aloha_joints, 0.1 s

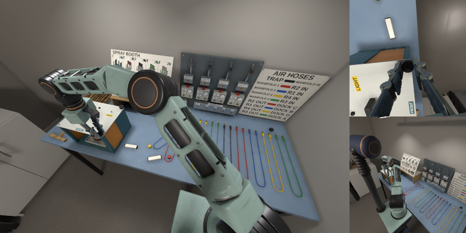R joints -52 57 44 58 -37 78 170, 233 607 217, 0 0 -100, -99 -16 0, 24. Torso joints 435. Base. Head 15 49. Camera -4 156 729, 64 18 -75, 27 -96 0
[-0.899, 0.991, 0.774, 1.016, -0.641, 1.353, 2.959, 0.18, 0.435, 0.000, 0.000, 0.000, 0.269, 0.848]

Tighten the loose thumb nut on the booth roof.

[-0.898, 0.993, 0.777, 1.017, -0.644, 1.353, 2.934, 0.25, 0.435, 0.000, 0.000, 0.000, 0.268, 0.848]
